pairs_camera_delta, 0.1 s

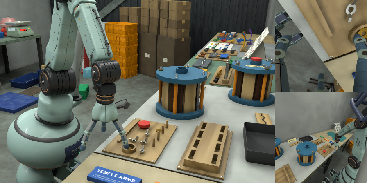R -117 171 983, -7 93 36, 13 37 -92, 142, tips 0 -82 146, 73 42 146, -71 41 147. Base. Camera 516, 0 -94 -33

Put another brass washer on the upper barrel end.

position x=+1 y=+2 z=+1 rotation rx=-0.3 ry=+0.3 rz=-1.0 thumb thumb_x=+0 thumb_y=+0 thumb_z=+0 index index_x=-3 index_y=-2 index_z=+2 middle middle_x=-1 middle_y=+0 middle_z=+0 | base forward=+0 left=+0 turn_left=+0.0
